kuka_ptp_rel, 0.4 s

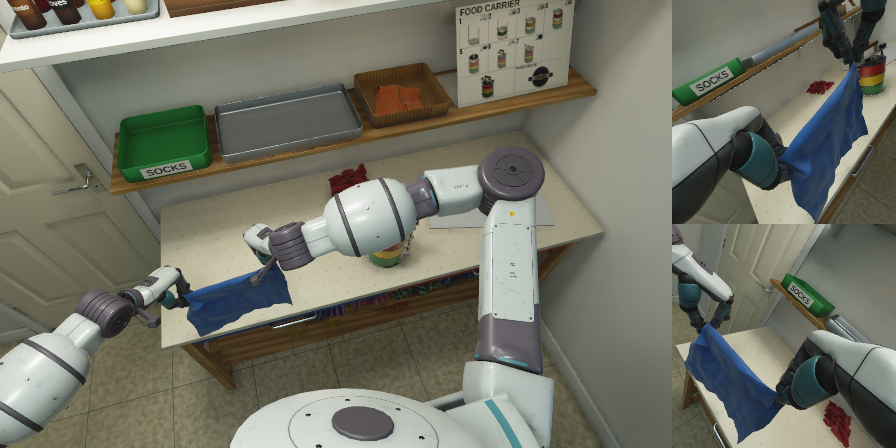R joints 121 31 -104 123 56 -65 79, 603 80 1152, 9 2 -100, 90 42 9, 0, tips 18 47 155, 27 59 153, 6 60 153. L joints 109 81 -104 121 78 -37 22, 600 319 1066, 4 -18 -98, -90 41 -11, 0, tips 22 -45 154, 32 -63 155, 6 -59 153. Torso joints 531. Base. Camera 49 21 2036, 56 -14 -81, -27 -96 -2

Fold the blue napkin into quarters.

R: PTP_REL {A1 -1.26, A2 -1.77, A3 -1.15, A4 3.69, A5 -3.15, A6 -3.23, A7 4.77}
R: GRIP(0.6)
L: PTP_REL {A1 2.42, A2 3.69, A3 1.47, A4 6.90, A5 -8.23, A6 -8.44, A7 2.92}
